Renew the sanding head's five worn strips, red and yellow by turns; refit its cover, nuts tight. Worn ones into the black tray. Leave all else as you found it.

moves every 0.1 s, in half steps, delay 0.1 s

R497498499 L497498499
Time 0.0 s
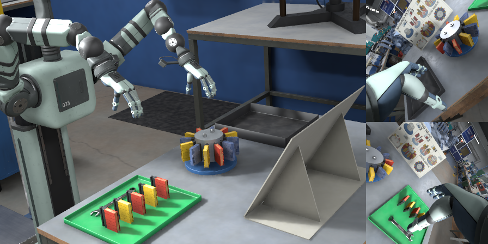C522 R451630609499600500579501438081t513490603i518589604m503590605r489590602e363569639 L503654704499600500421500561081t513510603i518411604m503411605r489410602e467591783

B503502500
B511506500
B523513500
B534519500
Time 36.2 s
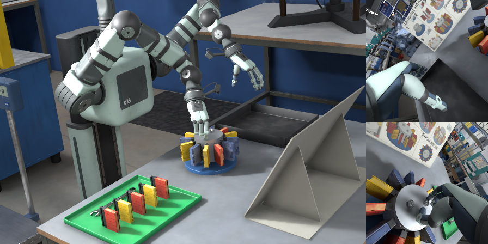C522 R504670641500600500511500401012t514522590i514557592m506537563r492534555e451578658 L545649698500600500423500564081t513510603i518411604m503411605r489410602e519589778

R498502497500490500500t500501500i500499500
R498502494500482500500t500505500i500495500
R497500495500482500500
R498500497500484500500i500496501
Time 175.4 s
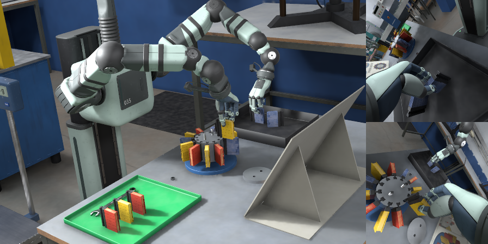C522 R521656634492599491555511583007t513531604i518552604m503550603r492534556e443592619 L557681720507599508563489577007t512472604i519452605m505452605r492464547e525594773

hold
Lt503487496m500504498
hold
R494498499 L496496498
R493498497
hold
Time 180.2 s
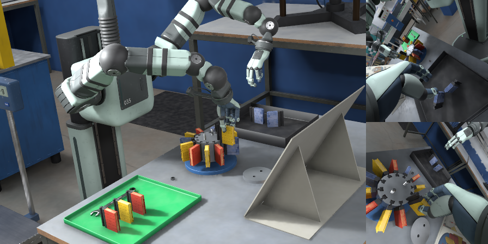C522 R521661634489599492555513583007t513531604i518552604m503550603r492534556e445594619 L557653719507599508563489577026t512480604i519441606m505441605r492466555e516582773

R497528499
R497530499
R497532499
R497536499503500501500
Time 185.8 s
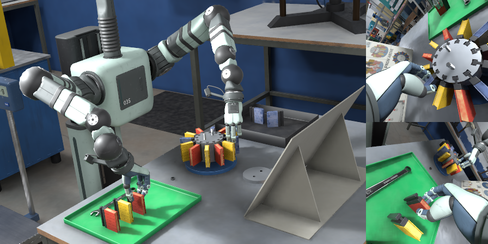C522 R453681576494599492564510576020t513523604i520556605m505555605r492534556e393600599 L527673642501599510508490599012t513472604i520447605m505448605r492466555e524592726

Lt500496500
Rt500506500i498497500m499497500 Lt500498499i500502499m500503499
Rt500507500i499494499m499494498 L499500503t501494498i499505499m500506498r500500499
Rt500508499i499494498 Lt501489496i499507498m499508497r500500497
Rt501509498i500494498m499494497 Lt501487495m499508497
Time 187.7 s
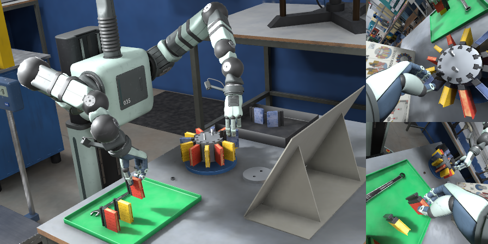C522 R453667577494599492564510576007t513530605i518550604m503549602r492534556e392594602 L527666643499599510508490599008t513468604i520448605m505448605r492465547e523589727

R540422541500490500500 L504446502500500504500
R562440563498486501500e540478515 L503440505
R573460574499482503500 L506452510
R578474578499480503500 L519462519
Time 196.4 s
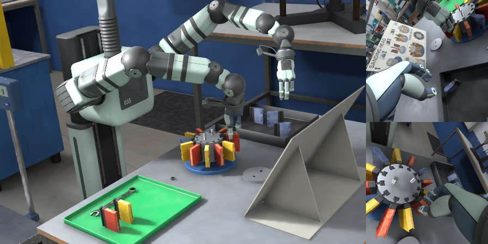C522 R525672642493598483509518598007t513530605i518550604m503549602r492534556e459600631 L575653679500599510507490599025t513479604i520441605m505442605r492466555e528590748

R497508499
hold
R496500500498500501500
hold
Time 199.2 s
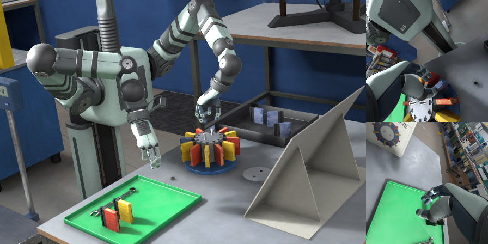C522 R465661584500599513519513403021t513522604i520556606m505556605r492534556e399585608 L512663664510599498598490484025t513479604i520441605m505442605r492466555e511581720

R424520425499608503500e567480526
R439534442499584503500e563504505
R459544462498558501500e546522487
R478538483498530501500
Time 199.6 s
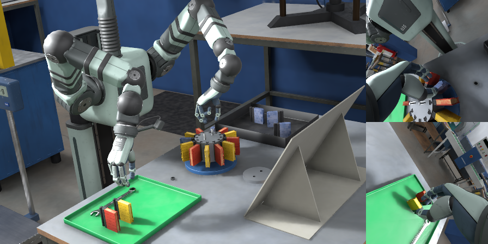C522 R449666568507599510448512416021t513522604i520556606m505556605r492534556e411580614 L512663664510599498598490484025t513479604i520441605m505442605r492466555e511581720

R491524496
hold
R500500504
hold
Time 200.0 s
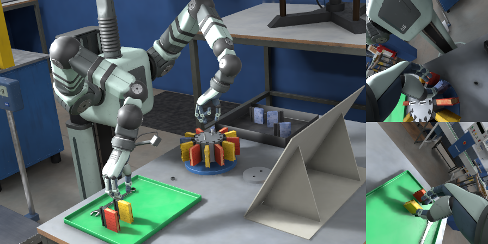C522 R446672566507599508437511423021t513522604i520556606m505556605r492534556e414583611 L512663664510599498598490484025t513479604i520441605m505442605r492466555e511581720

R501500502500500500500
hold
R499498503
hold
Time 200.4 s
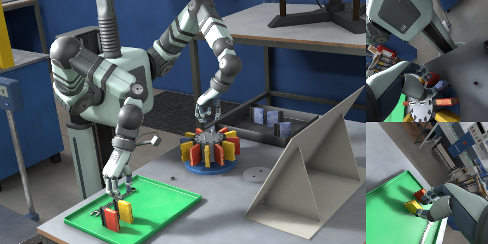C522 R446672566507599508437511423021t513522604i520556606m505556605r492534556e414583611 L512663664510599498598490484025t513479604i520441605m505442605r492466555e511581720

hold
hold
hold
R500498504 L500500504
R503498505 L502500506
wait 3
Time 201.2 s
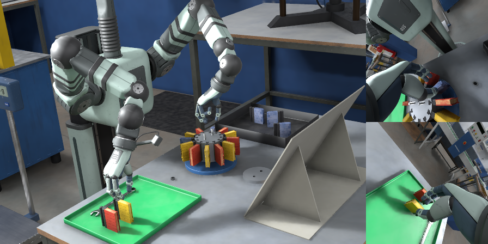C522 R447672566507599508437511423021t513522604i520556606m505556605r492534556e414583611 L512663664510599498598490484025t513479604i520441605m505442605r492466555e511581720

R498508501 L503510501500504500500t500499500m500501500
R499520498 L506524501500510500500t500496500i500504500m500505500
R499532498 L506534501500508500500
R499536498 L503538501500504500500t500496500m500505500e511522484
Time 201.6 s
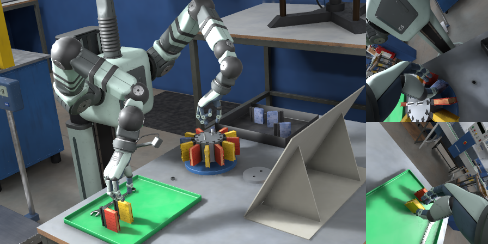C522 R447674566507599508437511423021t513522604i520556606m505556605r492534556e415584610 L513666664510599498598490480023t513478604i520442605m505443605r492466555e511582718

R498530501 L501532502t500497500i500504500m500505500
R499518503 L499520503t500497500m500505500
R499508503 L499510503t500497500i500504500m500503500
Lt500496500i500504500m500500499
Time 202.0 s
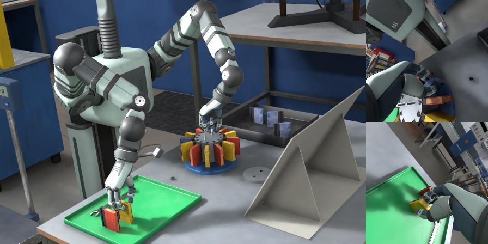C522 R447681565507599508437511423021t513522604i520556606m505556605r492534556e416588608 L513673664510599498597490479013t513474604i520447605m505449606r492466555e513585716

Lt500496500i500504500
Lt500501500i500504500m500499500
Rt501506500i498497500m499497500 Lt500497499i499501499m500503499
Rt500508500i498494499m499494498 Lt501491497i499503498m500506498r500500499
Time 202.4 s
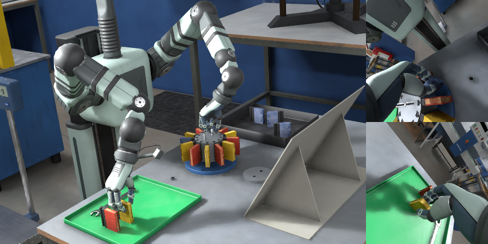C522 R447681565508599508437511423021t513522604i520556606m505556605r492534556e417588608 L513673664510599498597490479010t513472605i521450606m505448605r492466555e513585716

Rt500508499i499494498 Lt501486495i498506497m500507497r500500497
Rt501509498i499494498m499494497 Li499506498
Rt501511497i499494498m499494497
Rt501511497 Lr500500498
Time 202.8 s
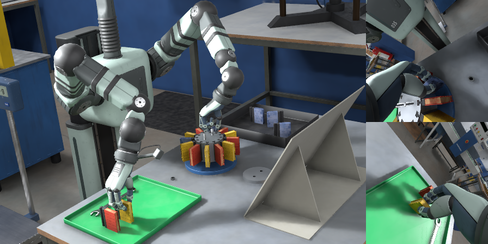C522 R447681565507599508437511423009t513529604i518551604m504551604r492534556e417588608 L513673664510599498597490479008t513470604i520450605m506449605r492466553e513585716

Rt500512497i500494498m500494497 Lr500500498
Lr500500498
hold
Rt500512496 Lr500499498
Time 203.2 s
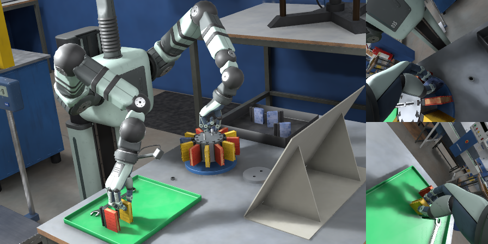C522 R447681565507599508437511423008t513530605i518550604m503550603r492534556e417588608 L513673664510599498597490479008t513470604i520450605m506449605r492466550e513585716

hold
hold
R499480503 L499490503m499507497r500499498
R499458503 L499482503497500499500
R498432504 L499468506
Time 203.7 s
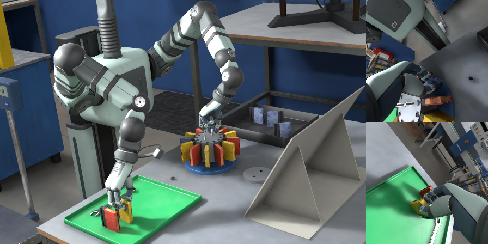C522 R447680565507599508437511423007t513530605i518550604m503550603r492534556e416587609 L513673664510599498597490479008t513470604i520450605m505449605r492465548e513585716

R500416507e494458535 L499456506496500500500
R508406521500490500500e496448550 L499450506496500500500
R522408538500478500500e491448556 L502450506496500500500
R537424562499462498500 L502448506496500500500
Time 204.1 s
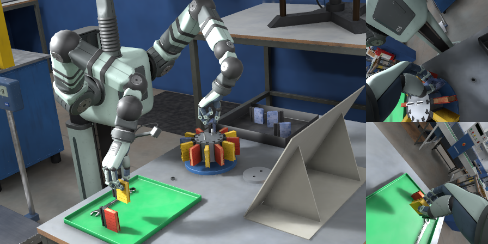C522 R447663567508599508439511422007t513530605i518550604m503550603r492534556e414578616 L513665664510599495597489479008t513470604i520450605m505449605r492464547e512581720

R551446584499450498500 L502446506
R559466595499442498500e479476530 L508450509500494500500
R563478598502440499500e482484521 L524460518500486500500
R563486598502440499500e491486520 L554470539501466502500
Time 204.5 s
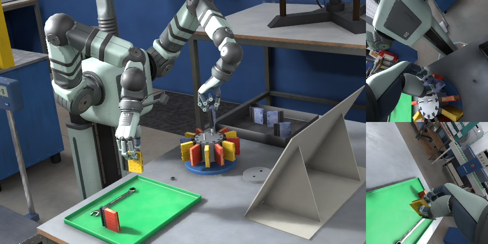C522 R458651583505599510469511405007t513530605i518550604m503550603r492534556e409570626 L514653665510599494598489481008t513470604i520450605m505450605r492464547e511578725

R564490599501438497500 L583478559503448501500
R565492601501438497500 L597488571503440501500
R563496602502440499500e509496511 L598498572502438499500
R564498599502440499500e517502501 L597508571502438499500
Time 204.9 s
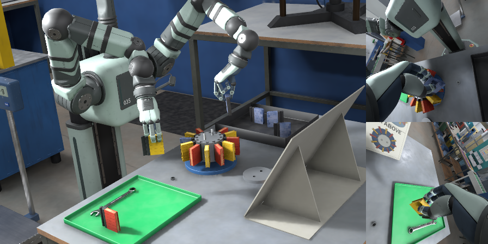C522 R472649603501599512515512402007t513530605i518550604m503550603r492534556e407567631 L530649676510599499599490514008t513470604i520450605m505450605r492464547e515577738

R563498598502438499500 L594522566503442501500
R563498598503438498500 L581552555503450501500
R563500598504438500500 L562582546503460501500
R563500598503438501500 L540604529503474501500
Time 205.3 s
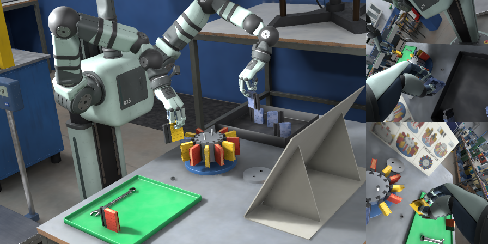C522 R486649625496599513557513419007t513530605i518550604m503550603r492534556e412567633 L550655690509600504584490553008t513470604i520450605m505450605r492464547e521582750

R563502598502440499500 L521608515502486499500e541554497
R561504596502440499500 L507584507
R560508597503440501500 L499552503
R559516595503440501500 L496526500499500498500
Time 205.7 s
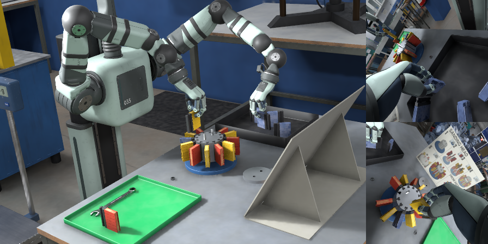C522 R500650646489599511587515453007t513530605i518550604m503550603r492534556e421567636 L556676695507599507576490564008t513470604i520450605m505450605r492464547e529592750

R553524587503444501500 L496514498
R533526555502466499500 L497506499
R511524521502488499500
hold
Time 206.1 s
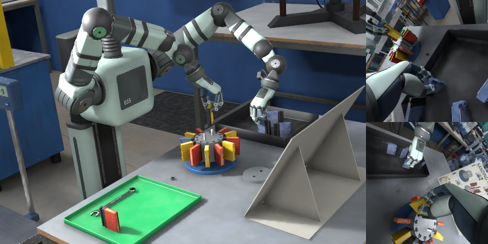C522 R511655663485599508598516488007t513530605i518550604m503550603r492534556e434571639 L556681695508599507576490564008t513470604i520450605m505450605r492464547e530594750

R496502498 L496496498
R496500498
R497500499500500500500
hold
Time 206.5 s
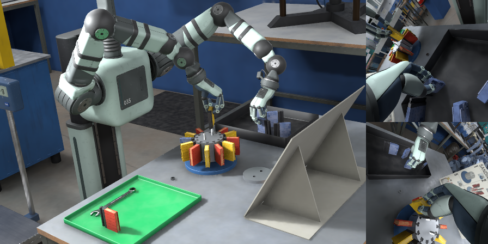C522 R511656664485599508598516489007t513530605i518550604m503550603r492534556e435572639 L556681695508599507576489564008t513470604i520450605m505450605r492464547e530594750

hold
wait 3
R495500496 L494496499
hold
R496498498 L496498498
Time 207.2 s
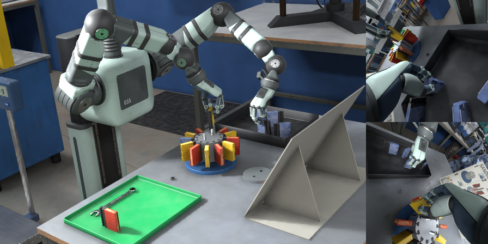C522 R511657663485599508598516489007t513530605i518550604m503550603r492534556e435572639 L556681695508599507576489564008t513470604i520450605m505450605r492464547e530594750

hold
L497498499
Lt501492497i499505498m500505498r500499500
R497504502501500502500 Lt500497499i500502499m500502499r500499500
R497510502499500503500 Lt500501500i500499500m500499500r500501500
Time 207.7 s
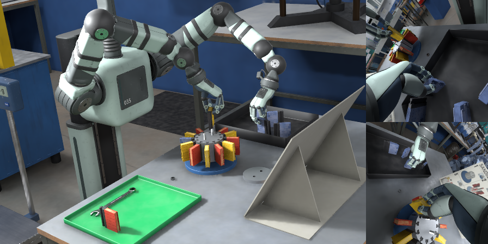C522 R511656663485599508598516489007t513530605i518550604m503550603r492534556e434572639 L556681695508599507576489564008t513471604i520450605m505450605r492464547e530594750

Lr500501500
Li500499500m500499500
Lt500501500i500499500m500499500
L497496499t500503500i500497500m500497500
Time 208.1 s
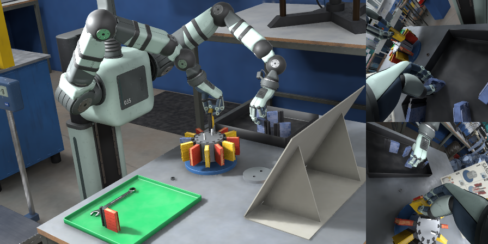C522 R511658664484598508598517489007t513530605i518550604m503550603r492534556e435572639 L556681695508599507576489564011t513472604i520449605m505448605r492465547e530594750

L497486499t500507500i500494500m500494500r500501502
L497472499r500501504
L496446500i500496500r500501506
L497424502
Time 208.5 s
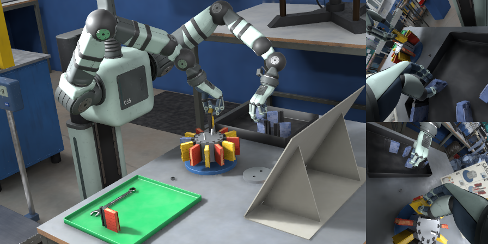C522 R511658664484598508598517489007t513530605i518550604m503550603r492534556e435572639 L556677694508599507576490564023t512478604i520443605m505442605r492466550e529592750

L498408501t500501500r500500504
L497406499r500500503
L496424500
L497448499
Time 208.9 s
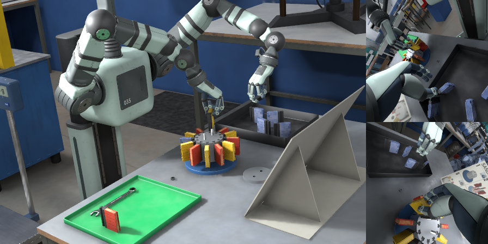C522 R511658664484598508598517489007t513530605i518550604m503550603r492534556e435572639 L556658694508599507576489564025t512479604i520442605m505442605r492466555e523585752

L497474499
L497492499
hold
hold
R498502501501500502500
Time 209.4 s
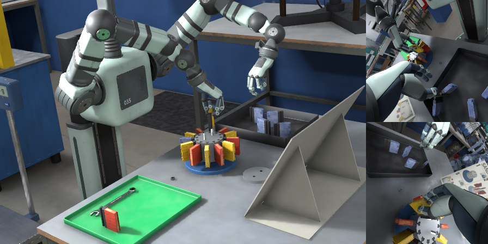C522 R511658664484598508598517489007t513530605i518550604m503550603r492534556e435572639 L556653695508599507576490564025t512479604i520442605m505442605r492466555e521583753

R498504501
R498504501
R498502501
hold
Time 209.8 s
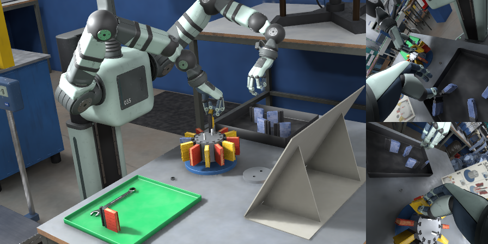C522 R511659664483598508598518489007t513530605i518550604m503550603r492534556e436573639 L556653695508599507576490564025t512479604i520442605m505442605r492466555e521583753

R497500499
hold
R494500499
R497500499
R500500500
R498502501
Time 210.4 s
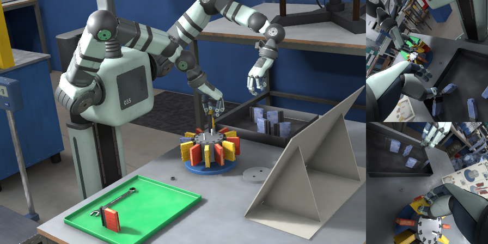C522 R511659664483598508598518489007t513530605i518550604m503550603r492534556e436573639 L556653695508599507576490564025t512479604i520442605m505442605r492466555e521583753

R496502500
R496502500
R497502499
hold
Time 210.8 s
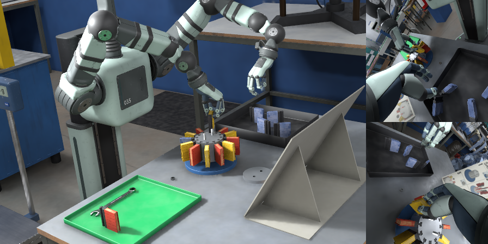C522 R511660664483598508598518489007t513530605i518550604m503550603r492534556e437573639 L556653695508599507576490564025t512479604i520442605m505442605r492466555e521583753

hold
hold
R497502499502502499500
R496506498e504508488
R496512498
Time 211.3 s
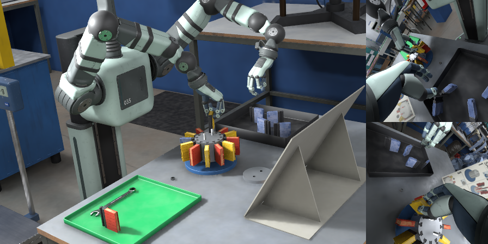C522 R511660664483598509598518489007t513530605i518550604m503550603r492534556e437573639 L556653695508599507576490564025t512479604i520442605m505442605r492466555e521583753

R497520499
R497526499
R497530499
R496534500
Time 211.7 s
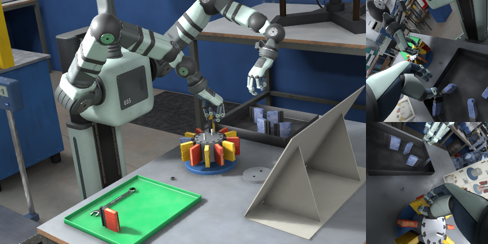C522 R511665664483598509598518489007t513530605i518550604m503550603r492534556e439575637 L556653695508599507576490564025t512479604i520442605m505442605r492466555e521583753

R496536500499500498500
R497532499
R498526501
R498516501
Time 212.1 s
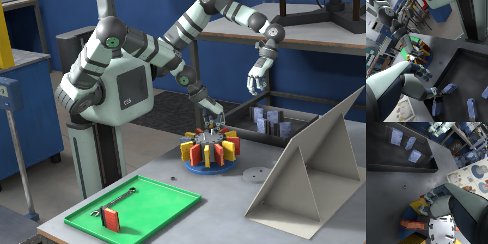C522 R511672664484598509598517489007t513530605i518551604m503549603r492534556e443578637 L556653695508599507576490564025t512479604i520442605m505442605r492466555e521583753

R497508499
Rm500497499
hold
hold
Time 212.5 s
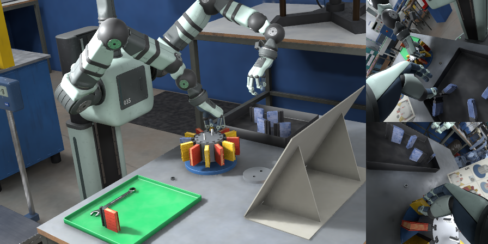C522 R511674664484598508598517489007t513530605i518550604m503549603r492534556e444579637 L556653695508599507576490564025t512479604i520442605m505442605r492466555e521583753

R499502498499500503500t500506498i500497499m500498499
Rt501500500i500499500m500500499
Rt500499500i500501500m500501500
R498500497
R498486497i500502500m500502501
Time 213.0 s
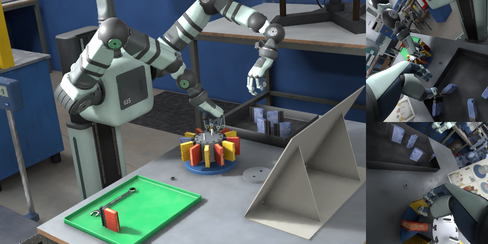C522 R511674664484598508598517489010t513527605i518550605m503549603r492534556e444579637 L556653695508599507576490564025t512479604i520442605m505442605r492466555e522583753

R496466493500502500500t500500499i500502500m500503500 L495498496
R482444476500514500500t500497499i500504500m499505500 L476498485500494500500
R462438455500526500500 L452498469500486500500
R445452428499542498500t500495500i500503500m501503501 L424498451499478498500
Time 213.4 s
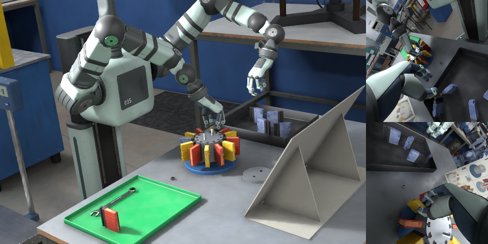C522 R510668662484598508597518485013t513527604i518553604m503552603r492534556e439576637 L554653693507599507575490565025t512479604i520442605m505442605r492466555e521582753

R435472406499552498500i501502500m502502501 L404500435499472498500
R431484399499556498500i501500500m502501501e439488468 L397502428500468500500e499500503
R431492397499558498500i501500501m501500501 L398502425500468500500e502500489
R431496397497558499500m501500501 L396502426500468500500
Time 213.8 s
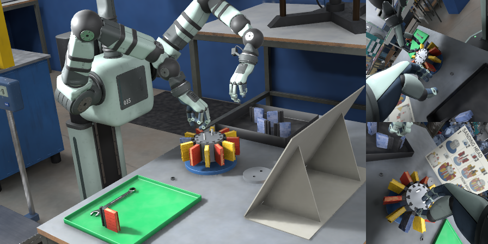C522 R497661644489599513586516451021t513522604i519556604m504556604r492534556e425571632 L536653680506599508561489579025t512479604i520442605m505442605r492466555e520581756

R431496399497558499500 L394502428500468500500
R429498400497558499500 L394502428500468500500
R428500399498558501500 L396504426497468499500
R430500398498558501500 L397508428497468499500
